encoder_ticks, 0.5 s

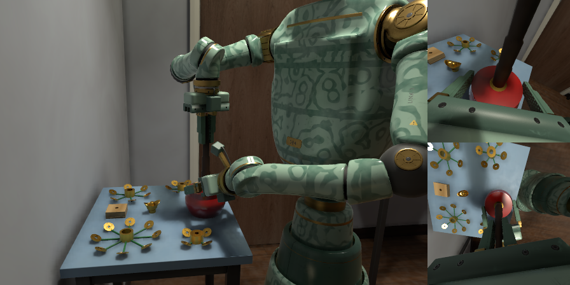R joints 78 26 -80 113 -145 121 129, 390 -71 208, 0 -1 -100, -100 -7 0, 15. L joints 37 25 -68 91 -96 37 -73, 390 -69 74, 5 -91 -42, -100 -5 -1, 100. Torso joints 369. Base. Camera 744 632 383, -46 -86 -23, -88 47 2
2935,2342,1134,3332,393,3428,3516,15,2469,2336,1270,3079,956,2472,1215,100,369,0,0,2048

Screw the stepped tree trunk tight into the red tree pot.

2918,2338,1151,3333,366,3455,3702,0,2468,2337,1270,3080,954,2469,1215,95,369,0,0,2048
